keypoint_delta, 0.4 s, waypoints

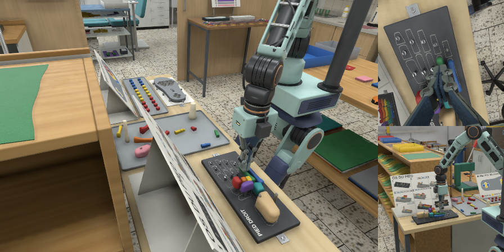R 175 469 517, 0 100 0, 93 0 38, 0. Base. Camera 1389, 1 55 83, 100 -3 0

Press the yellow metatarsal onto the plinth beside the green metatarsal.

R373473587478500492525499509 B500500500
